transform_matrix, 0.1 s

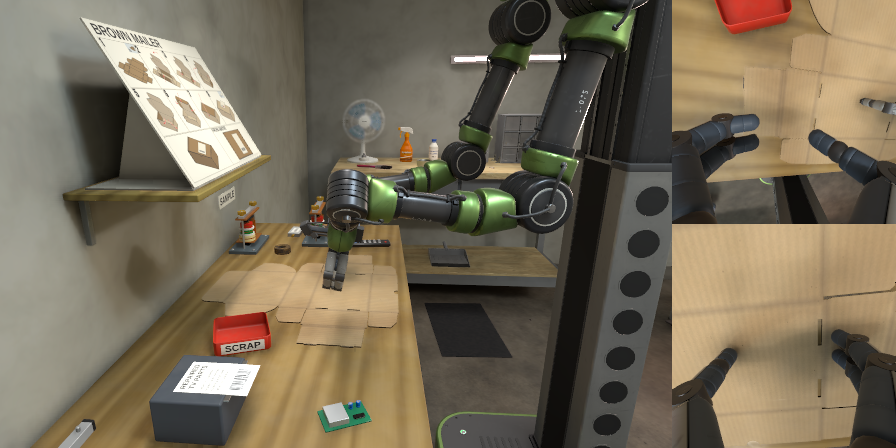R 551 -84 18, 7 -1 -100, -4 -100 1, 105, tips 0 -62 145, 12 59 147, -12 61 146. L 532 193 126, 17 -17 -97, -3 -99 17, 48, tips 0 33 129, 12 -32 131, -12 -32 131. Base. Camera 453 1033 498, 8 -96 -28, -100 -8 -1
right matrix: 0.996 -0.040 0.074 0.551 -0.039 -0.999 -0.013 -0.084 0.074 0.010 -0.997 0.018; gripper: 0.105; thumb: 0.000 -0.062 0.145; index: 0.012 0.059 0.147; middle: -0.012 0.061 0.146
left matrix: 0.985 -0.028 0.170 0.532 0.002 -0.985 -0.172 0.193 0.172 0.170 -0.970 0.126; gripper: 0.048; thumb: 0.000 0.033 0.129; index: 0.012 -0.032 0.131; middle: -0.012 -0.032 0.131
base: 0.000 0.000 0.000

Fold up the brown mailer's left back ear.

right matrix: 0.998 -0.014 0.066 0.529 -0.013 -1.000 -0.016 -0.076 0.066 0.016 -0.998 0.011; gripper: 0.102; thumb: 0.000 -0.060 0.146; index: 0.012 0.060 0.147; middle: -0.012 0.058 0.147
left matrix: 0.985 -0.028 0.169 0.533 0.002 -0.985 -0.173 0.193 0.172 0.171 -0.970 0.126
